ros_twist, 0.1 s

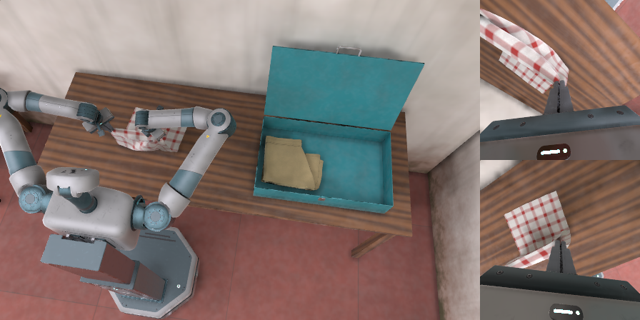R 522 -90 1050, 25 0 -97, -57 -81 -15, 3. L 521 154 1051, 25 0 -97, -69 71 -18, 2. Base. Camera -274 -590 2601, 42 5 -91, 14 -99 1

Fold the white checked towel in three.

right_twist: {linear: {x: -0.092, y: -0.002, z: -0.092}, angular: {x: 0.00, y: 0.13, z: 0.01}}
right_gripper: {position: 0.000}
left_twist: {linear: {x: -0.089, y: -0.001, z: -0.093}, angular: {x: 0.01, y: 0.09, z: -0.04}}
left_gripper: {position: 0.000}
cmd_vel: {linear: {x: 0.000, y: 0.000}, angular: {z: 0.00}}
